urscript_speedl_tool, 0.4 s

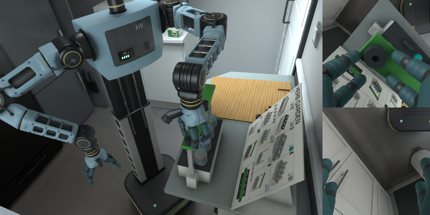R -358 767 558, 0 100 0, 81 0 59, 112, tips 19 -66 131, 19 66 131, -19 66 131, -19 -66 131. L 33 510 473, 1 100 0, -36 0 93, 39, tips 19 27 131, 19 -28 131, -19 -22 130, -19 22 130. Base. Camera 761, -9 62 78, 99 14 0

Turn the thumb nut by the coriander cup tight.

speedl(in_tool([0.000, 0.000, 0.000, 0.00, 0.00, 0.00]), a=5) # right
rq_move(0) # right
set_thumb([0.000, 0.000, 0.000]) # right
set_index([0.000, 0.000, 0.000]) # right
set_middle([0.000, 0.000, 0.000]) # right
set_ring([0.000, 0.000, 0.000]) # right
speedl(in_tool([0.015, 0.035, -0.001, 0.00, 0.01, -2.17]), a=5) # left
rq_move(170) # left
set_thumb([0.000, 0.000, 0.000]) # left
set_index([0.000, 0.000, 0.000]) # left
set_middle([0.000, -0.003, 0.001]) # left
set_ring([0.000, 0.004, 0.002]) # left
set_base([0.000, 0.000, 0.000])
